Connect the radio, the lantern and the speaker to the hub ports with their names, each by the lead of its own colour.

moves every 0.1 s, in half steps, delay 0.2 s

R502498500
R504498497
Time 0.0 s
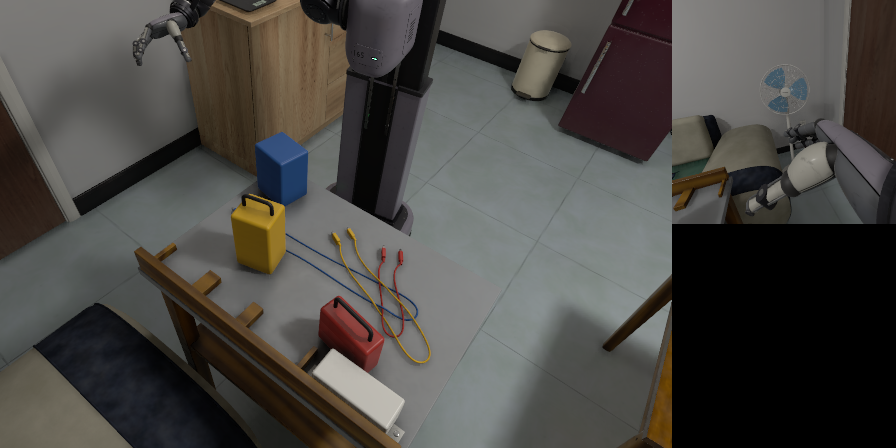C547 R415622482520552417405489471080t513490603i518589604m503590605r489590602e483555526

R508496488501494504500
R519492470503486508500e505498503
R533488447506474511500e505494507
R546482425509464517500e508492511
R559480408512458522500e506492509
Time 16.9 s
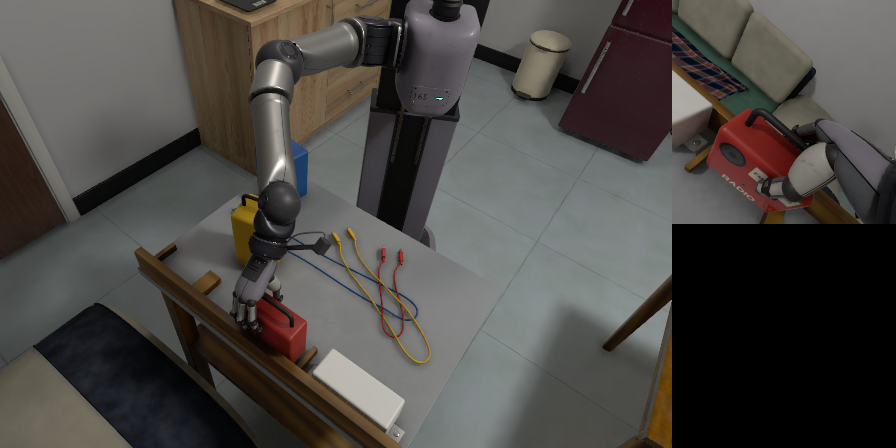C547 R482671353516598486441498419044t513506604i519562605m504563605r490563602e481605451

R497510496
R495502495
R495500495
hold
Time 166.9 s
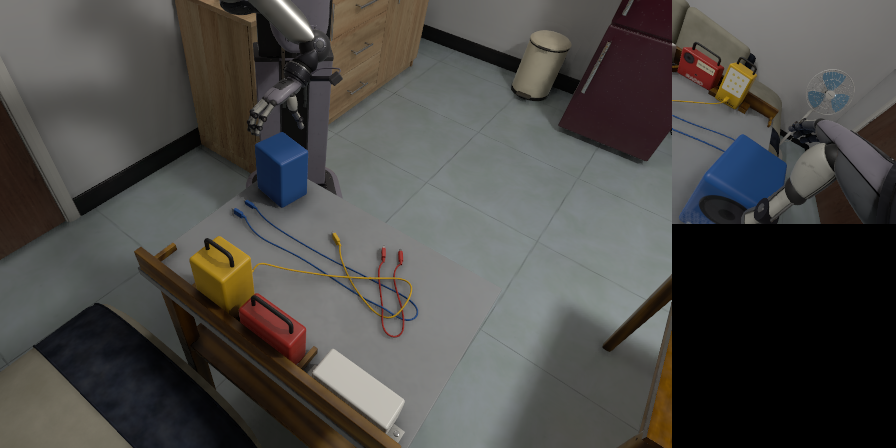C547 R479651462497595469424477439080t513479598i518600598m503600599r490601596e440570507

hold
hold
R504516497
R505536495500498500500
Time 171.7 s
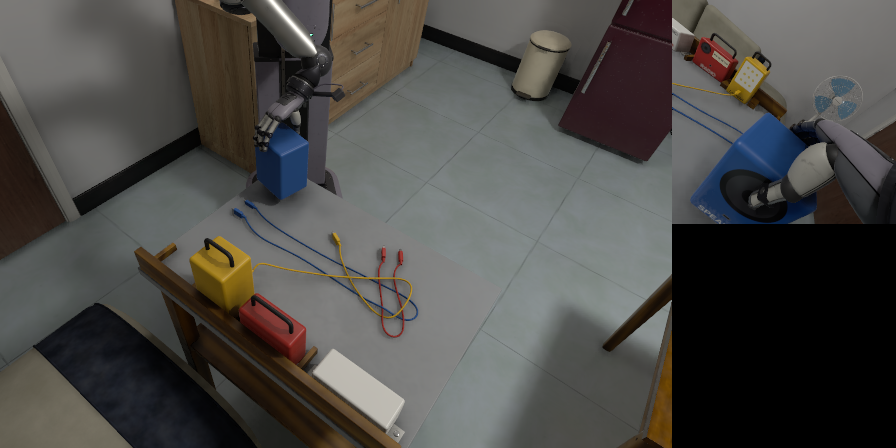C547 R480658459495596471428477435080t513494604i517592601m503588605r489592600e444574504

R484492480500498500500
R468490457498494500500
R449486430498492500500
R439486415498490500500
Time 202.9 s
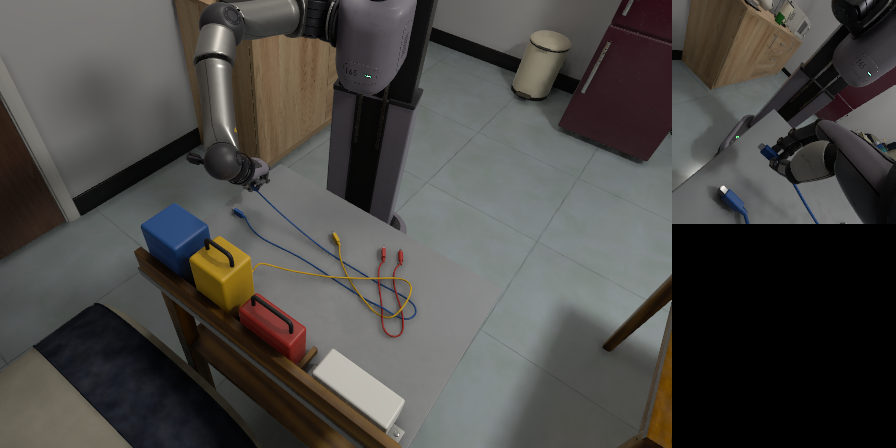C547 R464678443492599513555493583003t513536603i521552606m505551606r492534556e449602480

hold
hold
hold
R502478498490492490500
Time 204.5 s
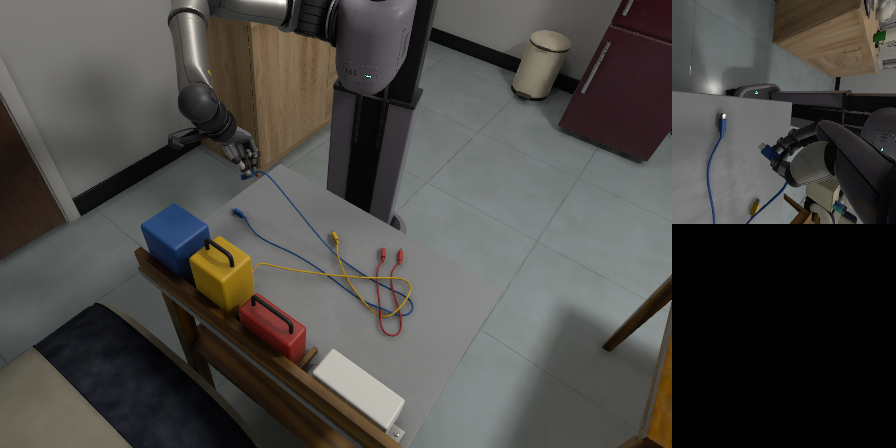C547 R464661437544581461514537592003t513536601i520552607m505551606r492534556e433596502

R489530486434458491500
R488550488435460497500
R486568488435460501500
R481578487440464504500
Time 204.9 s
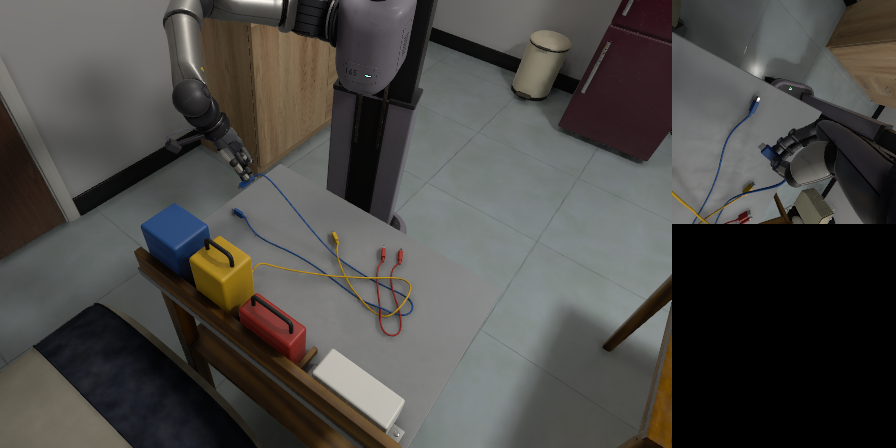C547 R463664434562559448497568573003t513536601i520552607m505551606r492534556e428602510

R476578480448470507500
R470568467463480507500
R464554456476488504500
R465540451
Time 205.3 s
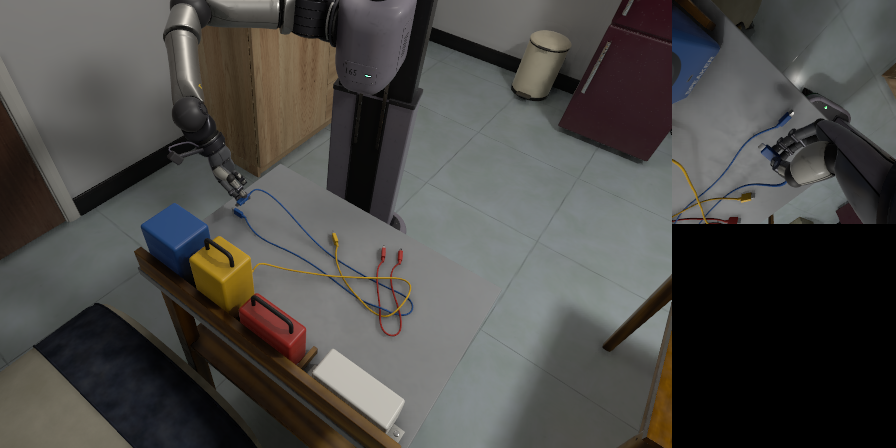C547 R461675431573540445483589543003t513536601i520552607m505551606r492534556e425610515

R470528456
R481516471
hold
hold
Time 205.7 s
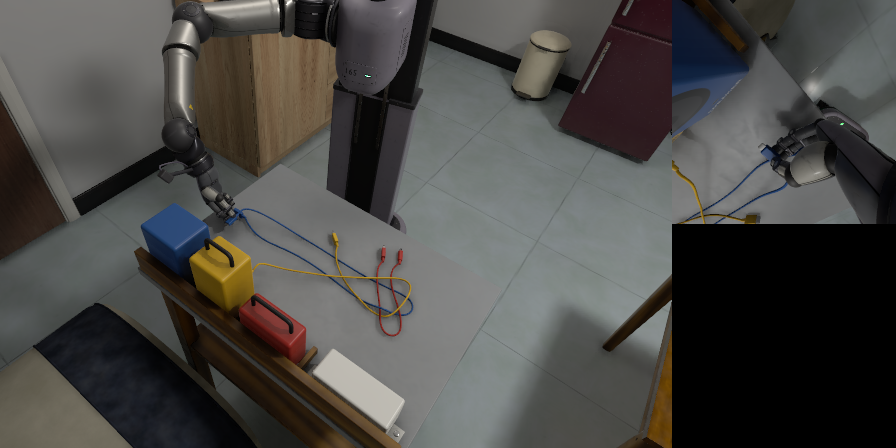C547 R455683423575536445480592533003t513536601i520552607m505551606r492534556e427615509

hold
hold
R494498489501502508500
R488496478503504516500
R480494467504506522500
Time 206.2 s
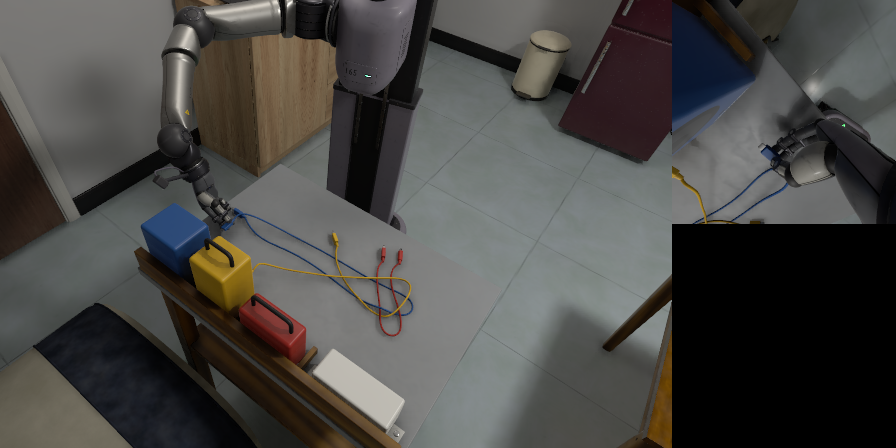C547 R453684422575536445480592533003t513536601i520552607m505551606r492534556e427616508

R477494463504506522500
R477496463503506518500
R478496465
R480496469
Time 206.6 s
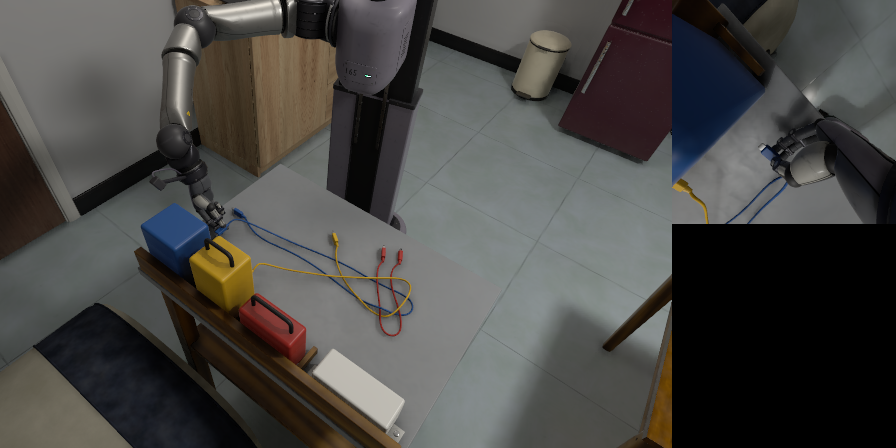C547 R450684417570544444472589535003t513536601i520552607m505551606r492534556e429614503

R483498474
hold
hold
R500498500
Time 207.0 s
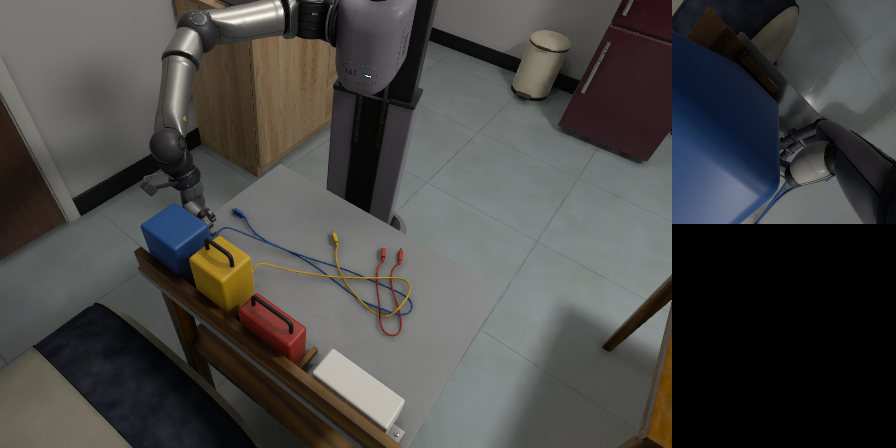C547 R446684411567548443469588536003t513536601i520552607m505551606r492534556e432615498

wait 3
R500498498
R499498494500500502500
R499498494
R499498494
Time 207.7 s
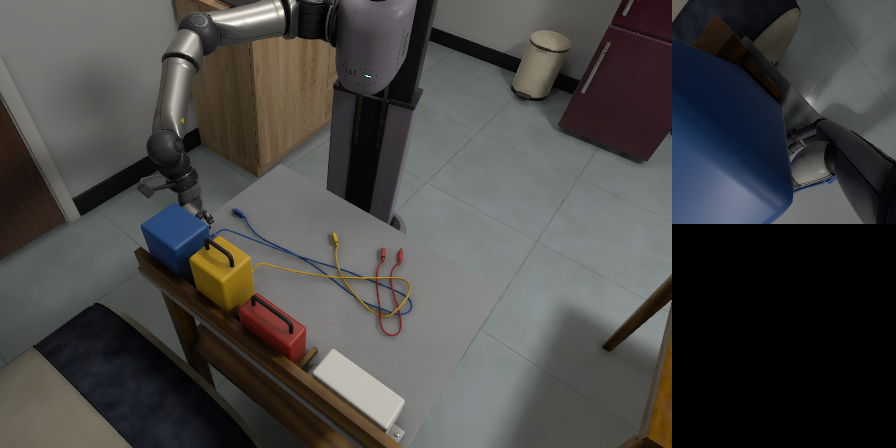C547 R445684410567548443469588536003t513536601i520552607m505551606r492534556e432615497

R497498496
R497496494
hold
hold
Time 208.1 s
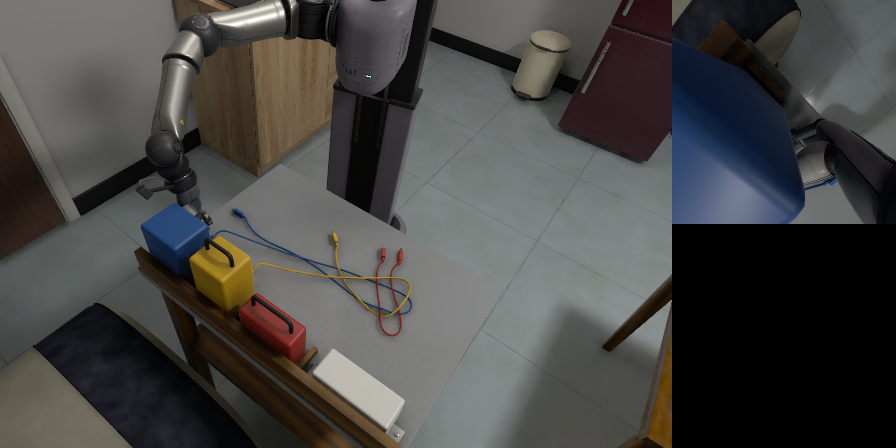C547 R445684409567548443468587537003t513536601i520552607m505551606r492534556e433615496

R500498498
hold
hold
R499498496495502497500
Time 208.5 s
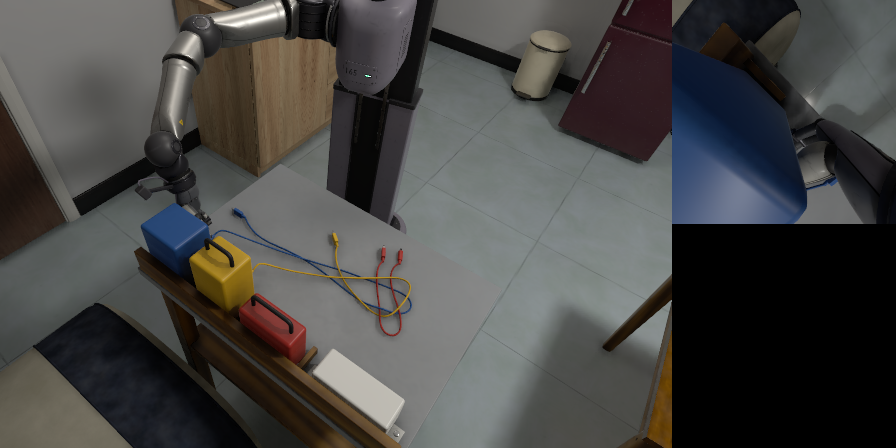C547 R444684409567548443468587537003t513537601i520552607m505552606r492534556e433616496

R499498496495504495500
R499496494498504500500
R499496494504504510500
R499496492503504508500
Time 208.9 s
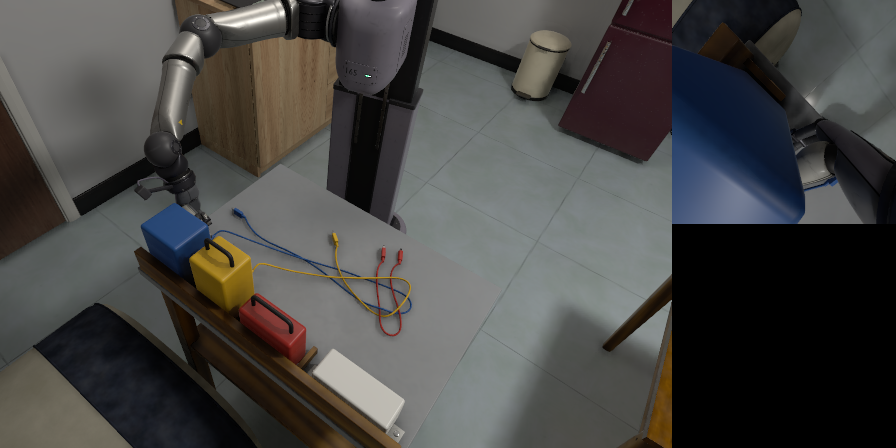C547 R444684409567547442469588536003t512537601i520552607m505552606r492534556e433616496

R499496492500504502500
Rt502506496
Rt502505496
hold
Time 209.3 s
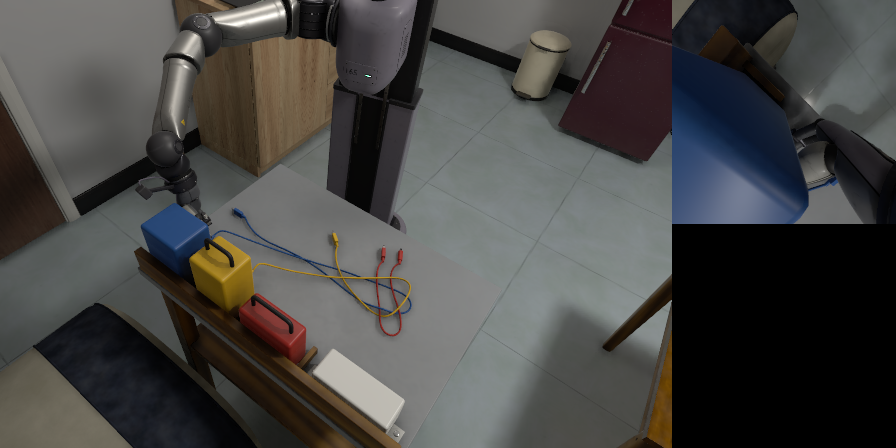C547 R444684409564550442468587538003t512537601i520552607m505552606r492534556e434615496

Rt502504496
hold
hold
hold
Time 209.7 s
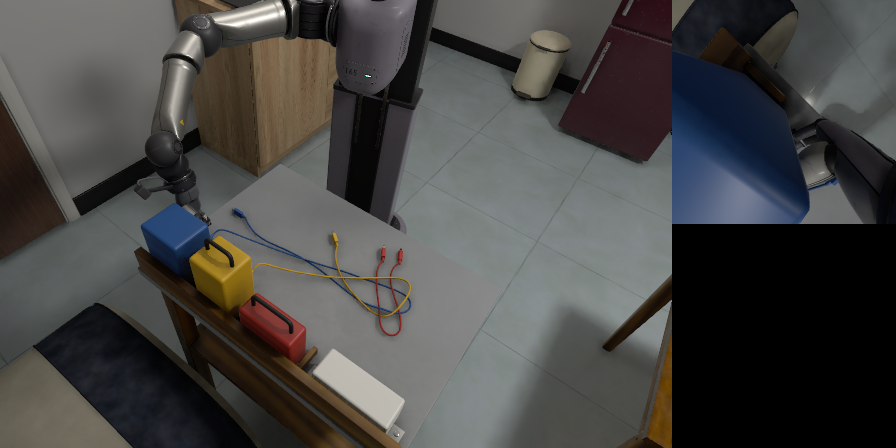C547 R444684408565549441469587538003t511536599i520552607m505552606r492534556e434615496

R502500500496502503500
R502500500493502505500
R502500500489504508500
R502500500489504508500
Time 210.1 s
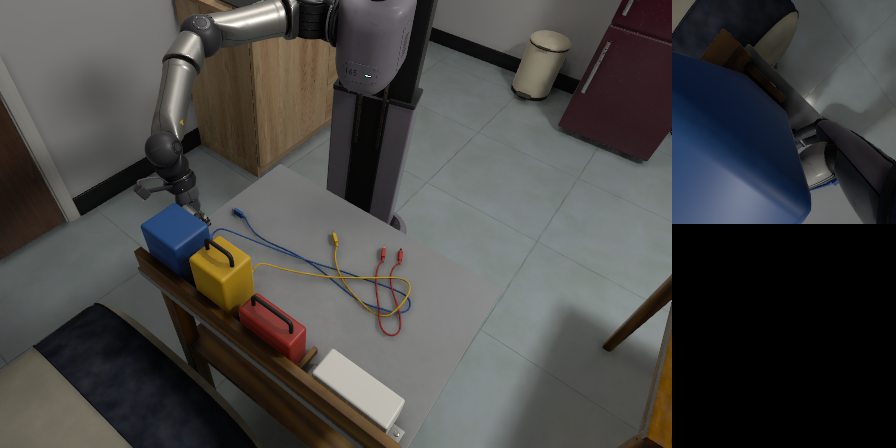C547 R444684408564549441469587537003t512536598i520552607m505551606r492534556e433615496

R502500500489504508500
R502500500491502508500
R500500500493502505500
R500498500
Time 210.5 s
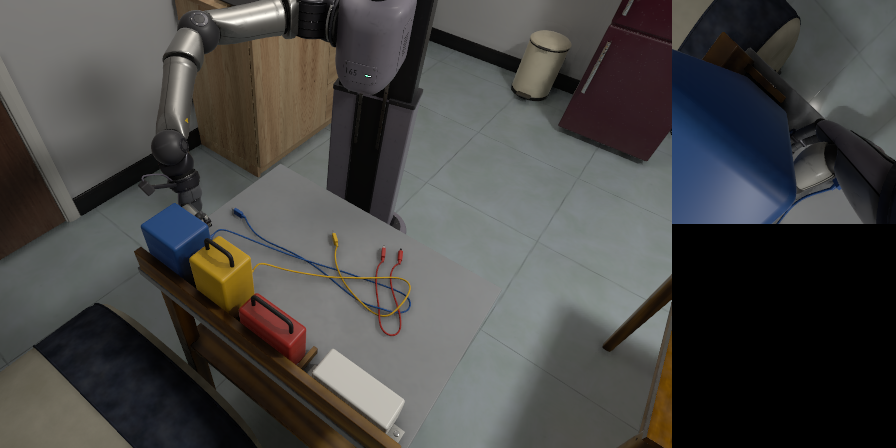C547 R444684408561548437466588533003t512536598i520551606m505551606r492534556e432614498

hold
hold
hold
R500498498500502502500
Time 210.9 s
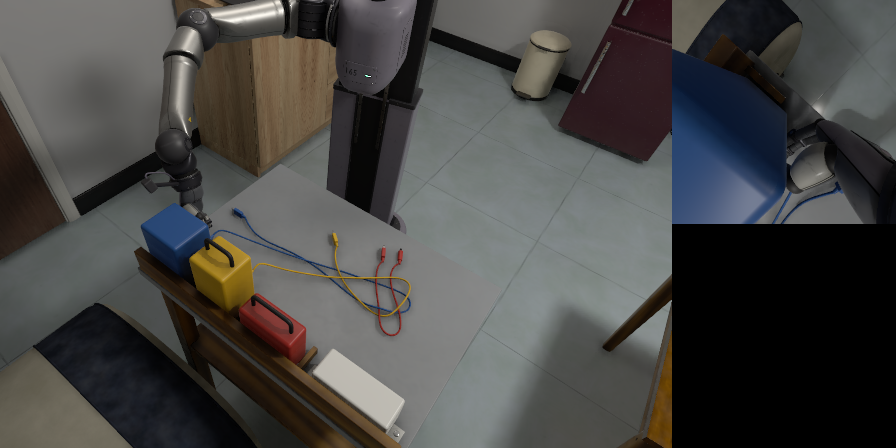C547 R444685408559547435464588531003t512536598i520551606m505551606r492534556e431614499

hold
R501498496500504500500
R501498496498504500500
hold
hold
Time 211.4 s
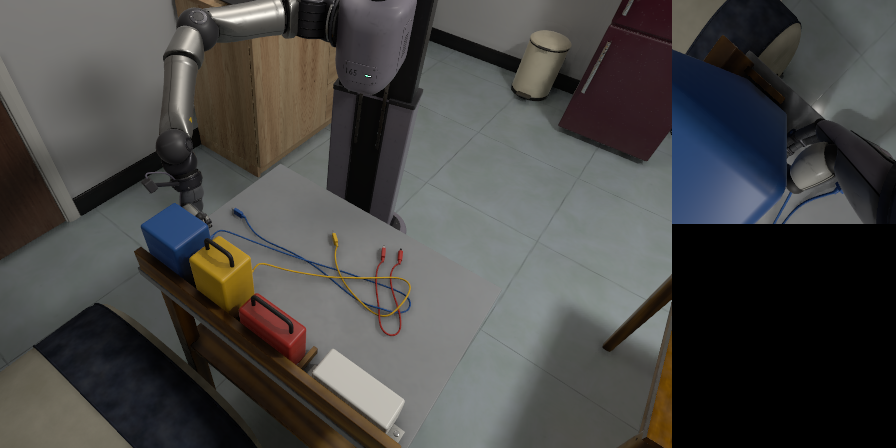C547 R444685408559548435464588532003t511536598i520551606m505551606r492534556e432613499

R499496496500502500500
hold
hold
hold
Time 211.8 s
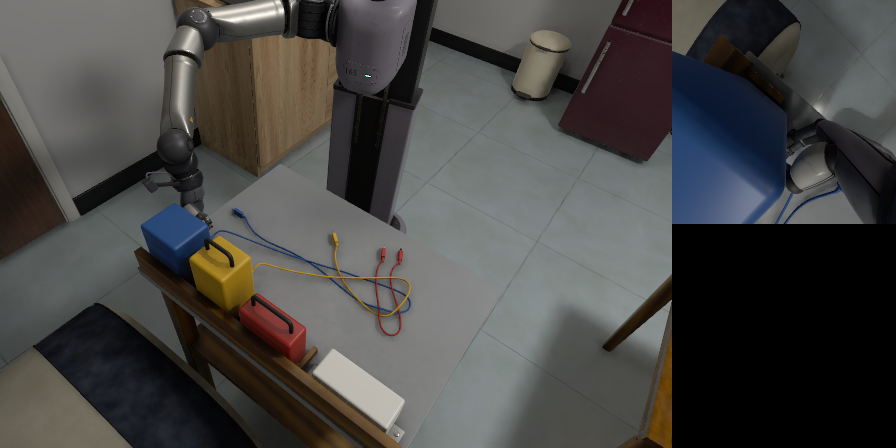C547 R444685408558548434464588532002t511536598i520551606m505551606r492534556e432613499

R500498498498504498500
R500498498497506494500
R500498498494506491500
R500498498494504491500
hold
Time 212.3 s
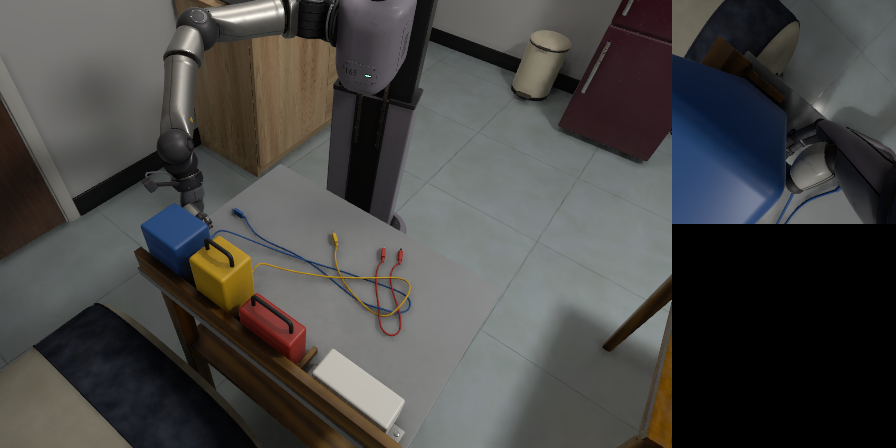C547 R444685408557547433466588532002t511536598i520551606m505551606r492534556e431613499

R499498496500502498500
R501496496503502506500
R501496496508502513500
R501494496511500514500
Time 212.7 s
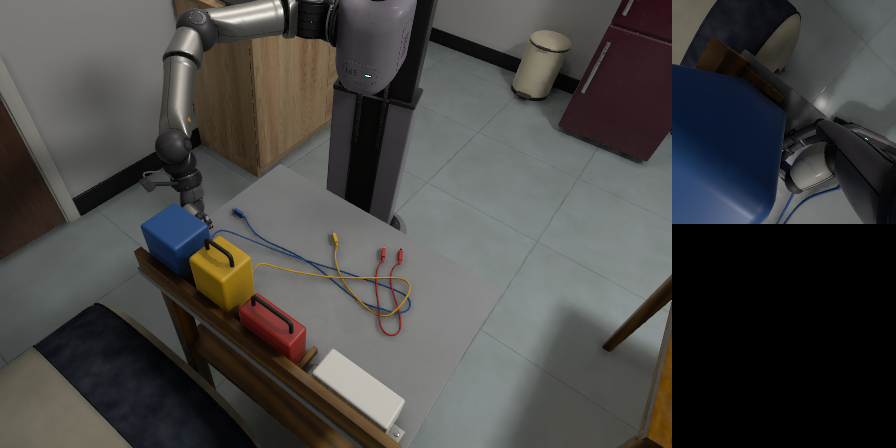C547 R444685408558543431470590531002t511536598i520551606m505551606r492534556e431615500

R501494496508500513500
R499496496503500504500
R499498496495500497500
hold
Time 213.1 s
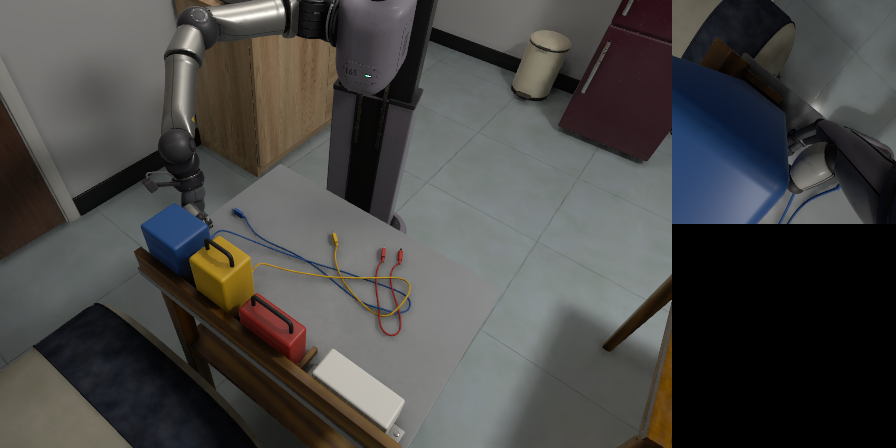C547 R444685408555550433464586536002t511536598i520551606m505551606r492534556e432612498

R499498496495500497500
hold
hold
hold
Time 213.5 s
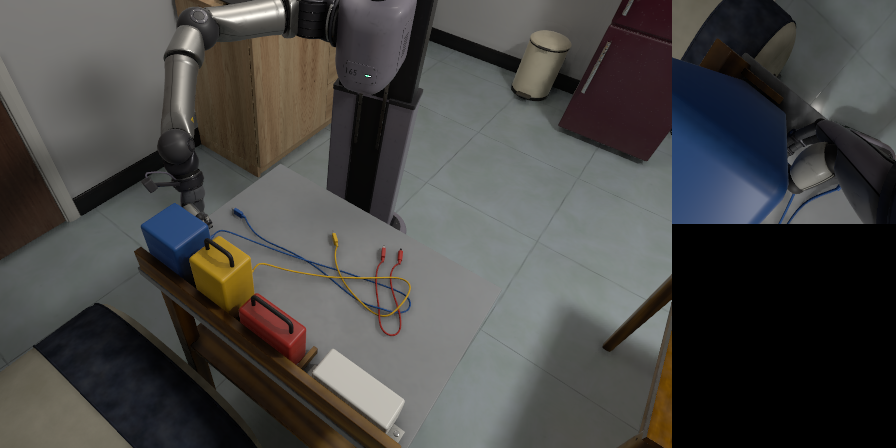C547 R444685408555548432466587534002t511536598i520551606m505551606r492534556e432613498

R499498496498502500500
R499498494
R499498494500504500500
R499498494500504500500
hold
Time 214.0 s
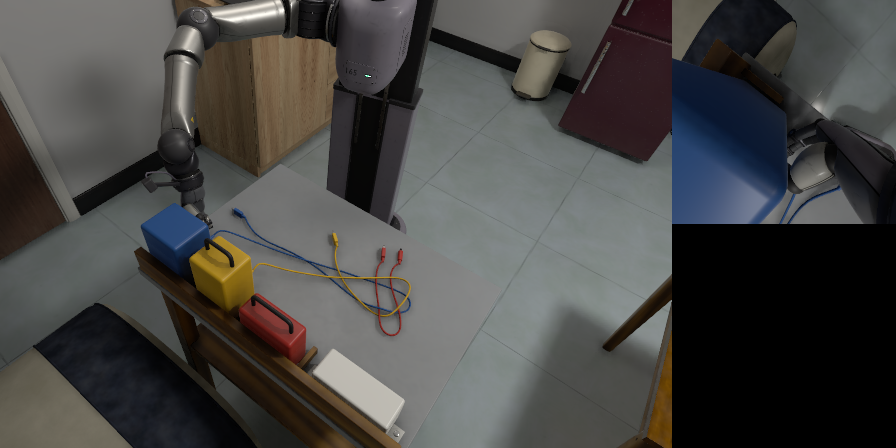C547 R444685408555548432466588534002t511536598i520551606m505551606r492534556e432613499

hold
hold
Rt501504503i497492498m498492498
Rt502505503i497491498m498491498
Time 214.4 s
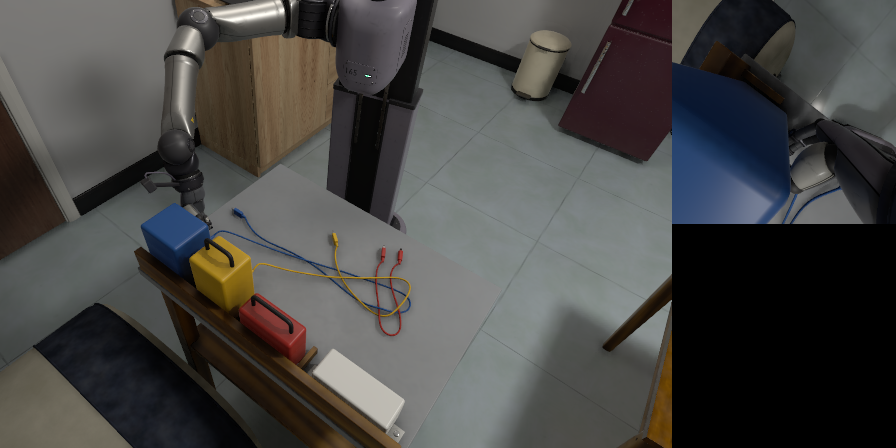C547 R444685407554548431467588535002t512536598i520551606m505551606r492534556e432613498

Rt502506502
R502498498t503508499i499492498
Rt503510497
hold
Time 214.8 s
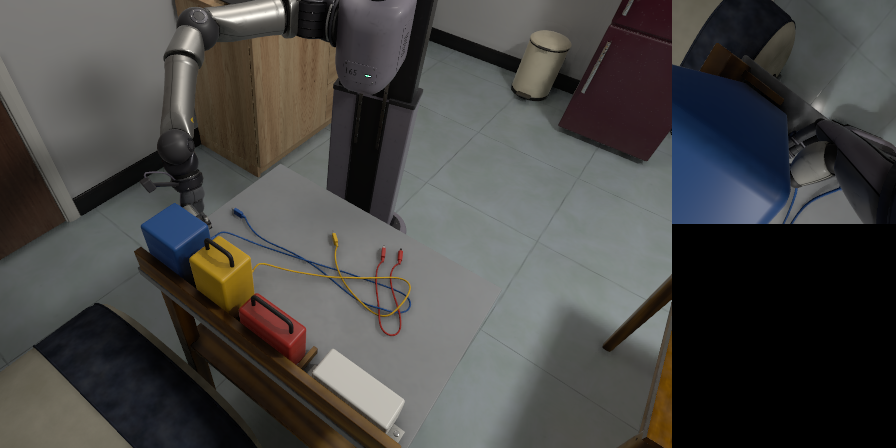C547 R443684407554548431467588535003t511534603i518550607m502550607r492534556e432613498

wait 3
R502500498496498499500
R500500498493496495500
R500502498490494492500
R500502498488494492500
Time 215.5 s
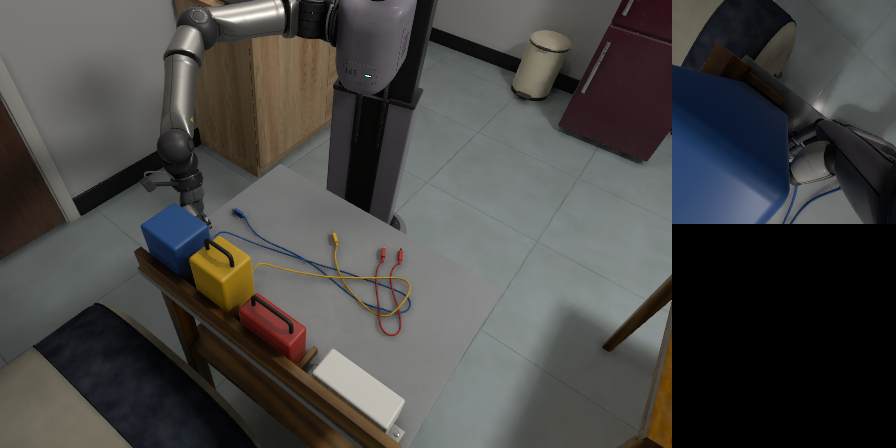C547 R443684407555547431467588534003t511535603i517551607m502550607r492534556e432613499

R500502498488494492500
R498502500488492492500
R498502500488492490500
R498502500488492490500
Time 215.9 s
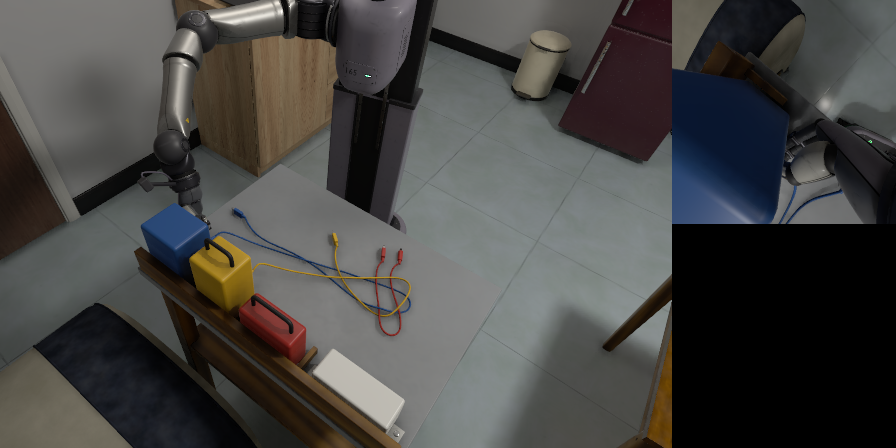C547 R443685407559540430470592527003t511535603i517551607m502550607r492534556e431616501

R500500500488494492500
R498500500489494494500
R500500500491496495500
hold
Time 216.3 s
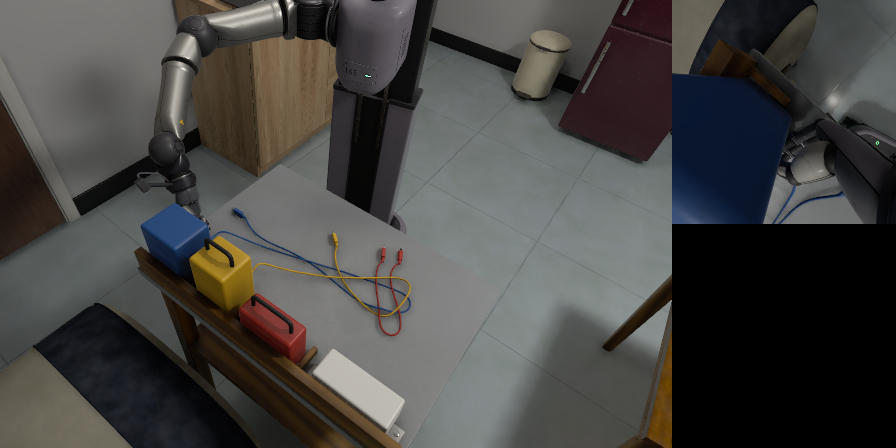C547 R443685408564532430474595520003t511534603i517550607m502550607r492534556e430619503

hold
hold
R502498498497500496500
R500500498495500493500
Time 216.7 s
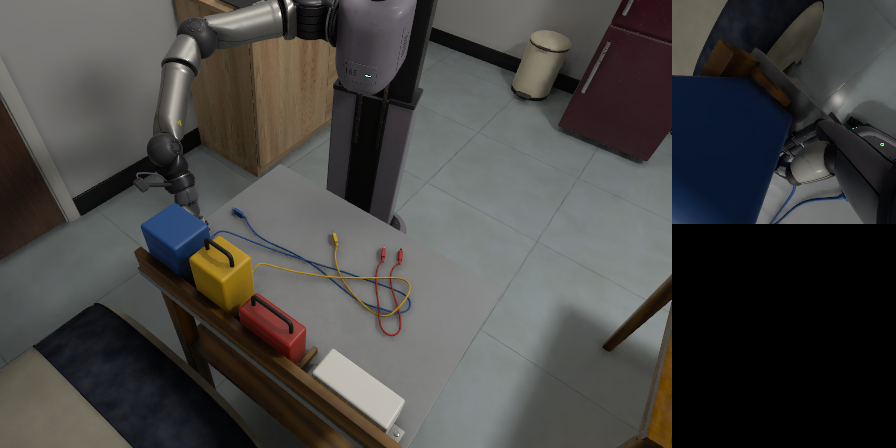C547 R443685408566529430476596517003t511534603i517550607m502550607r492534556e429621504

R500500498494500491500
R498500498494500491500
hold
R499500496497502496500
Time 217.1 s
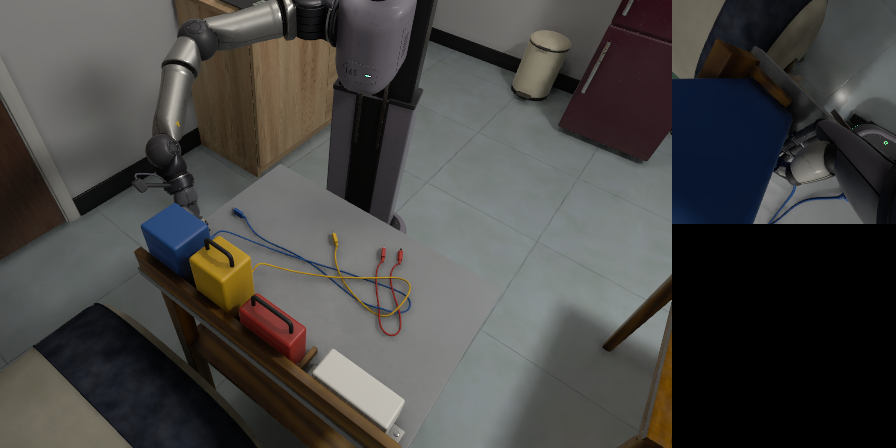C547 R443685408567525430479597514003t511534603i517550607m502550607r492534556e429622504

R499498496
R499498494
hold
hold
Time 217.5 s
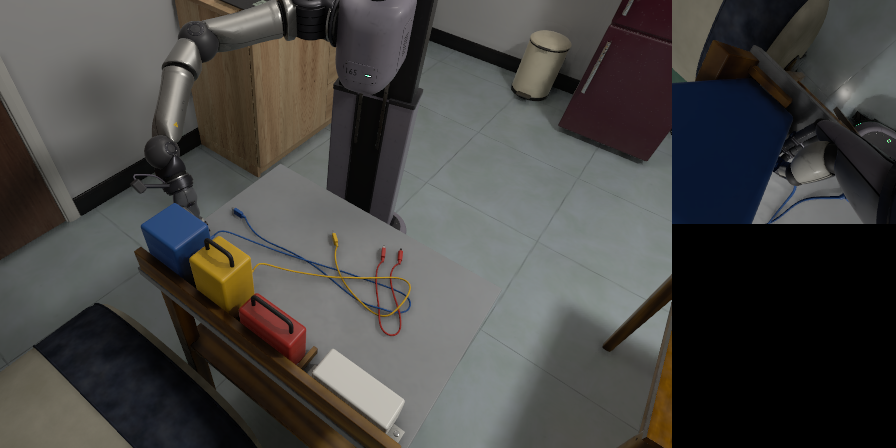C547 R442685408567523429481597513003t510534603i517550607m502550607r492534556e429623505

hold
R499500496495502497500
R497500496493502493500
R497500494
R497498494497500496500
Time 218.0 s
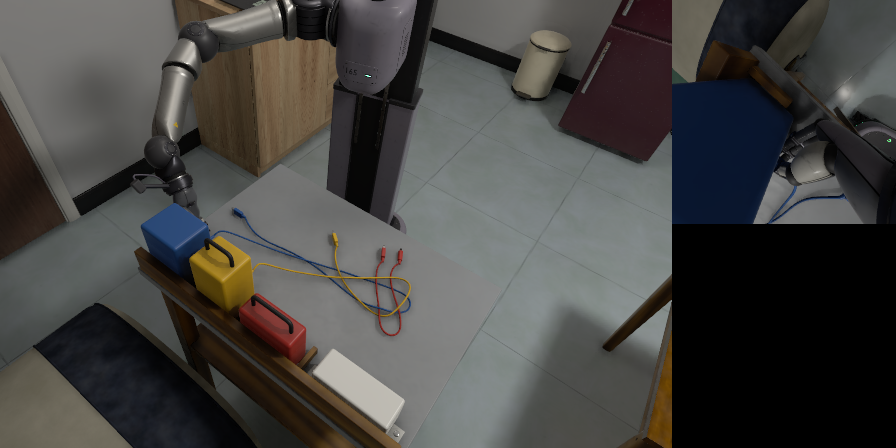C547 R442685407567522429482597513003t510534603i517550607m502550607r492534556e429623505

hold
R497496492500500502500
hold
hold
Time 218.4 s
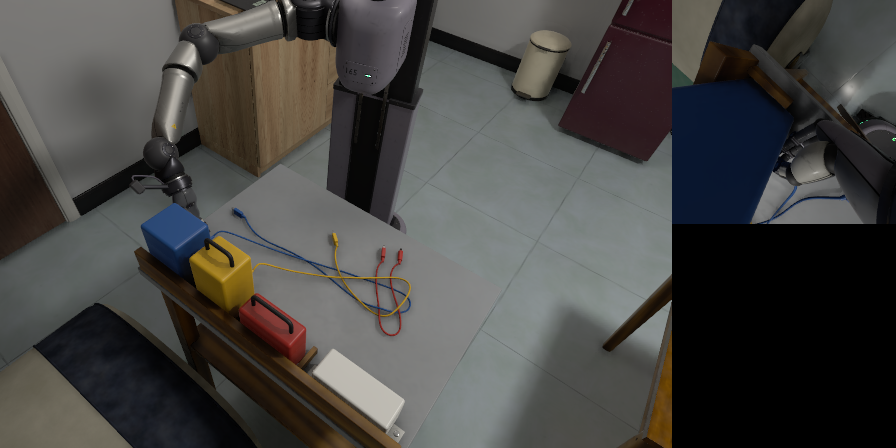C547 R442685407568519429485598511003t510534603i517550607m502550607r492534556e429625505

hold
R499498494498504500500
R499498494496504501500
hold
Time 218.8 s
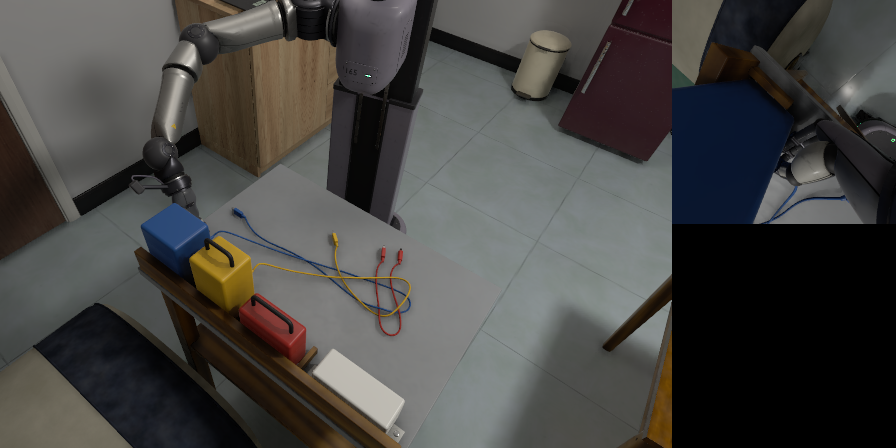C547 R442685407568519429484598511003t509534603i517550607m502550607r492534556e429625505

R497498492500504498500
R497498492502502498500
R497496492504502497500
R497496492500500500500
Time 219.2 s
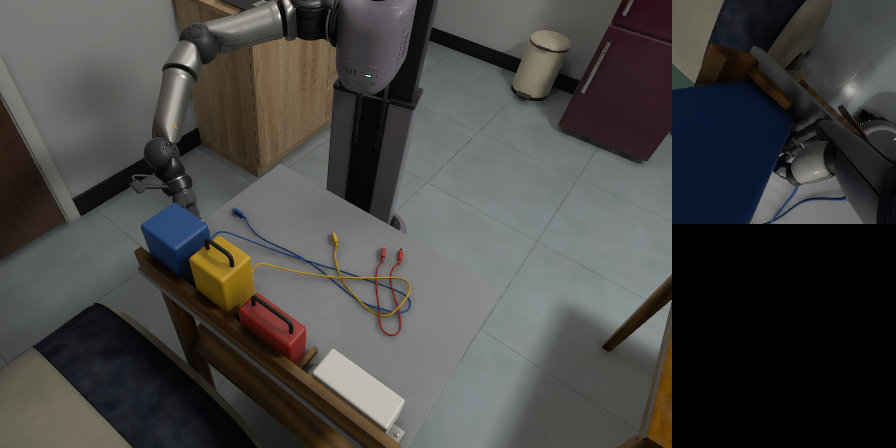C547 R442685407566518428485598511003t509534603i517550607m502550607r492534556e429625505

hold
R497498492
hold
hold
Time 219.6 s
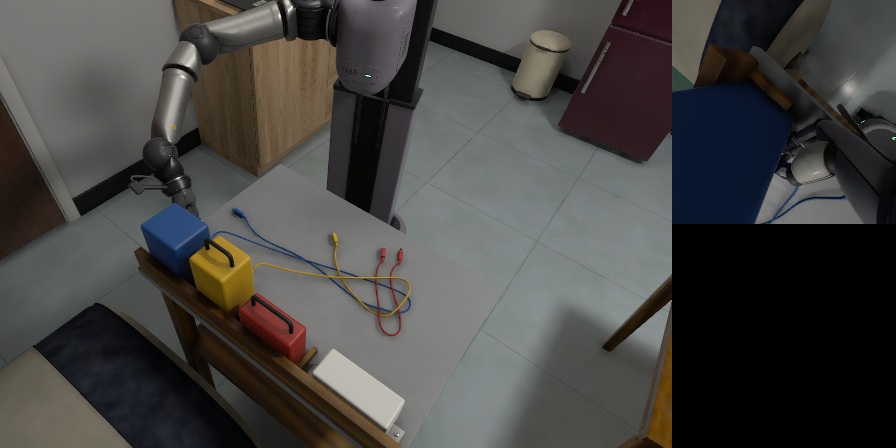C547 R442685407567519428485598512003t508534603i517550607m502550607r492534556e429625505

hold
R499498494
R501498496
R502498498498500500500
R502498500
R502498502
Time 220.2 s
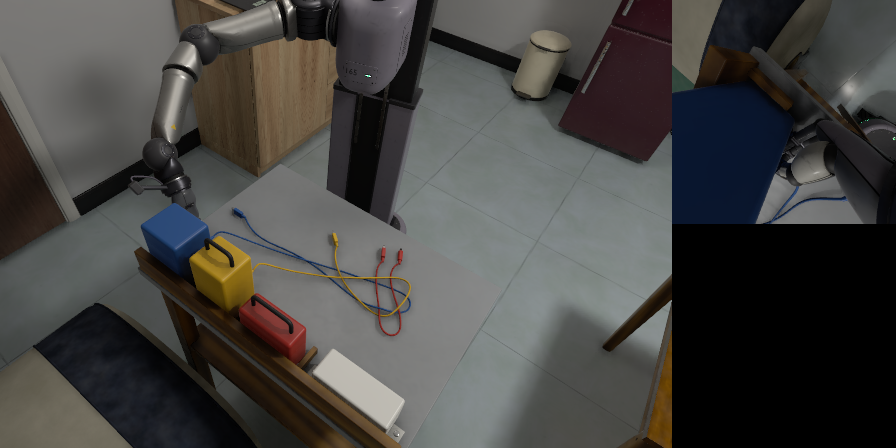C547 R442685407567519428485598511003t508534603i517550607m502550607r492534556e429625505

hold
hold
hold
R502498500t502505498i500496499m500496498
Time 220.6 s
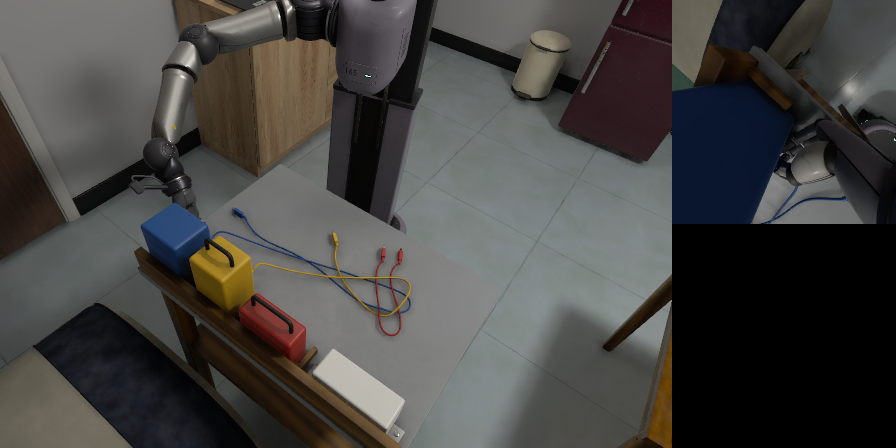C547 R442685407567518428485598511003t509534603i517550607m502550607r492534556e429625505

Rt499500500i499500500m500499500
R502498500500498500500t500499500i500502500m500502500
Rt500498500i499503500m500503500
Rt501497500i499504500m499504500
Rt502491500i500508499m500507499
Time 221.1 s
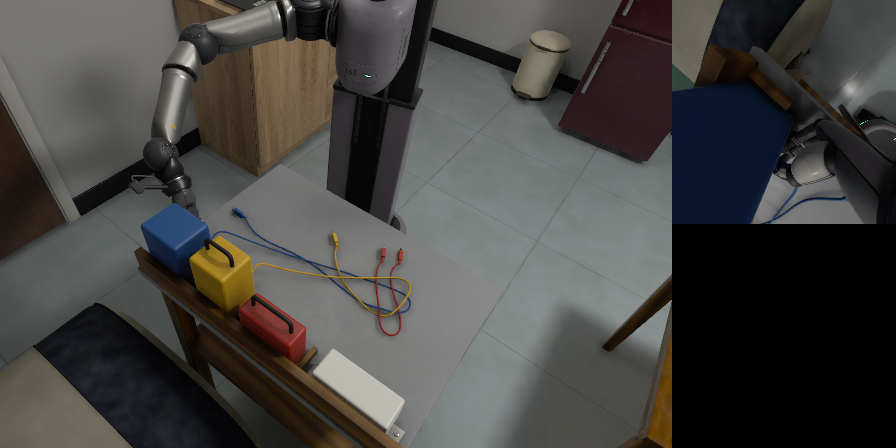C547 R442685407567518428485598510006t508532603i517551607m502551608r492534556e429625505

Rt502489501i502508499m501508499
Rt502491501m502508498
Rt502495500i502502499m504508498
Rt502497500
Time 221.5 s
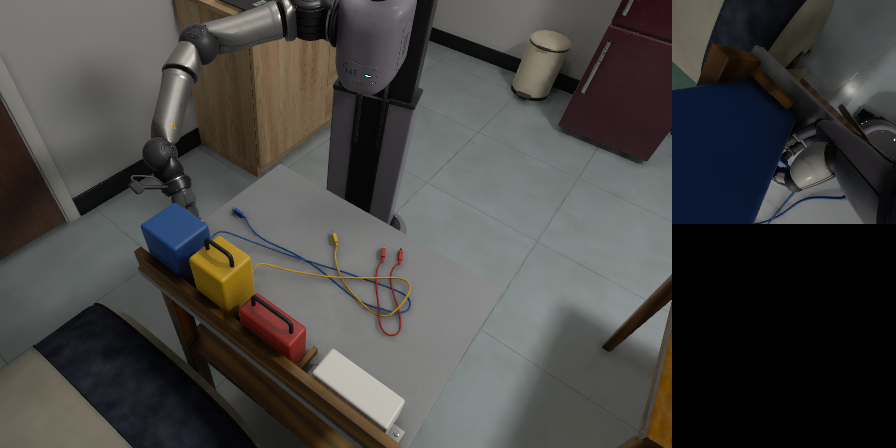C547 R442685407568518428485598510019t510525604i517558606m502555606r492534556e429625505

Rm503508499
Ri501500500m503509500
hold
Rm502510501
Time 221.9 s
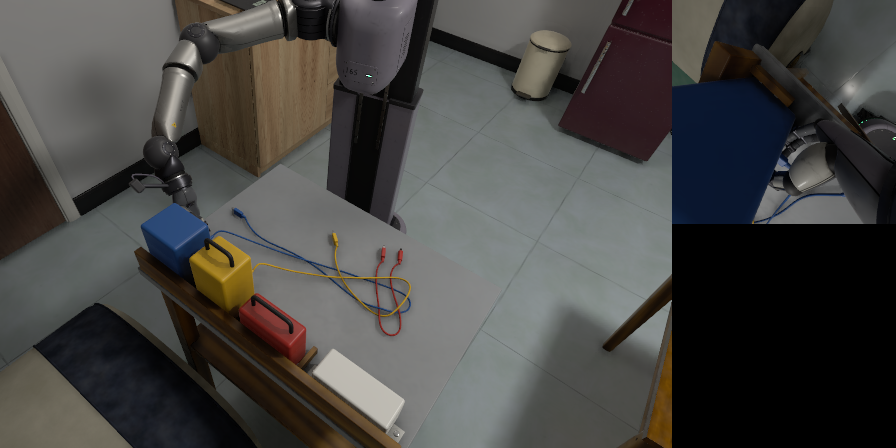C547 R443684407567518428485598511026t512519604i519560605m505556604r492534556e429625505

hold
Rm502510502
Rm501510502
hold
R493510505
R488508512
R481504522
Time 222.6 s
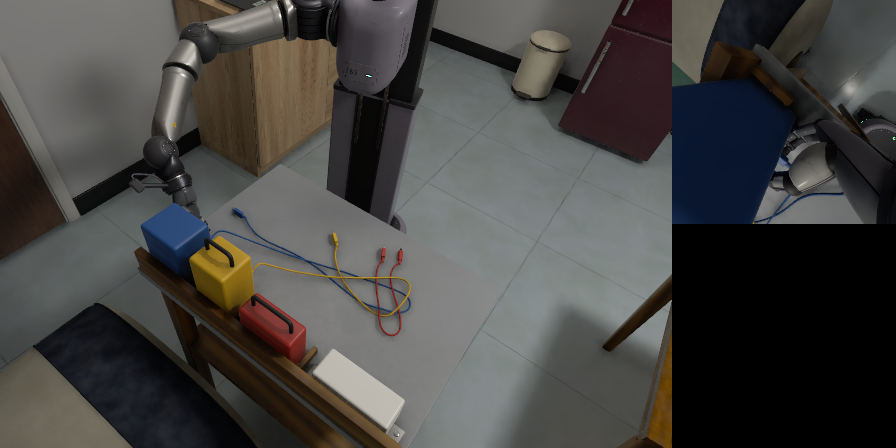C547 R443684407567518428485598511028t513519604i520560605m506560605r492534556e429624505

R475498533m500508500
R475484541
R478466549500500500500
R487448551m499502500
